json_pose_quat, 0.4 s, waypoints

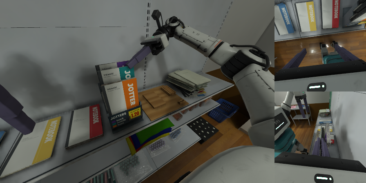R 498 -191 277, -8 87 -49, 98 -2 -19, 5. L 334 165 263, 0 0 -100, 0 -100 0, 128. Base. Head -28 36. Camera 147 -41 416, 71 -38 -59, -47 -88 0
{"right": {"position": [0.498, -0.191, 0.277], "rotation": [0.407, -0.649, -0.571, -0.296], "gripper": 0.005}, "left": {"position": [0.334, 0.165, 0.263], "rotation": [0.000, 1.000, 0.000, 0.000], "gripper": 0.128}, "base": [0.000, 0.000, 0.000], "head": [-0.486, 0.633]}

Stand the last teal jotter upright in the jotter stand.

{"right": {"position": [0.497, -0.191, 0.274], "rotation": [0.406, -0.651, -0.571, -0.292], "gripper": 0.020}, "left": {"position": [0.334, 0.166, 0.263]}, "head": [-0.485, 0.633]}
